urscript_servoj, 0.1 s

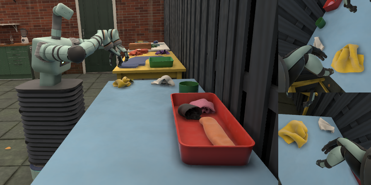R joints 85 57 -50 117 106 -108 89, 493 -102 184, -14 -5 -99, 92 35 -15, 32, tips 13 17 105, 18 62 106, 3 62 105. L joints 83 58 -48 115 106 -108 86, 508 119 184, -14 5 -99, -93 33 15, 40, tips 13 -13 104, 18 -65 105, 3 -66 105. Torso joints 180. Base. Camera 763 -1549 425, -8 95 -29, 100 7 -4
servoj([1.4878, 0.9916, -0.8787, 2.0446, 1.8558, -1.8871, 1.5601]) # right
rq_move(153) # right
set_thumb([0.013, 0.017, 0.105]) # right
set_index([0.018, 0.062, 0.106]) # right
set_middle([0.003, 0.062, 0.105]) # right
servoj([1.4535, 1.0111, -0.8458, 2.0002, 1.8484, -1.8833, 1.4986]) # left
rq_move(130) # left
set_thumb([0.013, -0.013, 0.104]) # left
set_index([0.018, -0.065, 0.105]) # left
set_middle([0.003, -0.066, 0.105]) # left
set_torso([0.180])
set_base([0.000, 0.000, 0.0000])

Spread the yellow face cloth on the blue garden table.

servoj([1.4414, 0.9515, -0.8470, 2.0530, 1.8194, -1.8368, 1.4215]) # right
rq_move(154) # right
set_middle([0.003, 0.062, 0.106]) # right
servoj([1.3873, 1.0025, -0.7950, 1.9834, 1.8125, -1.8242, 1.3298]) # left
rq_move(129) # left
